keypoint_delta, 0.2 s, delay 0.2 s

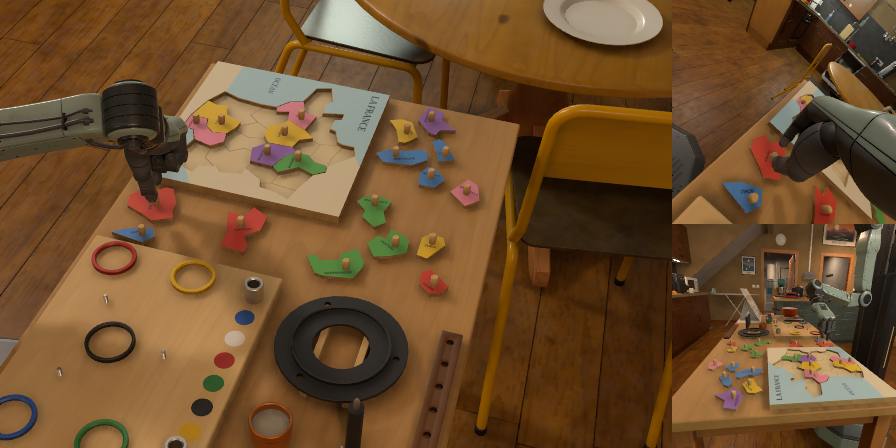R -246 967 1110, 0 100 0, 8 0 100, 8, tips 19 37 148, 21 76 150, 8 53 89, -14 48 80. Base. Camera 1019, 3 68 73, 100 -4 0

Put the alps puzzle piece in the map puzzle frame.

R500503500500500496500500505t500500500i500500500m500500499r500500499 B500500500
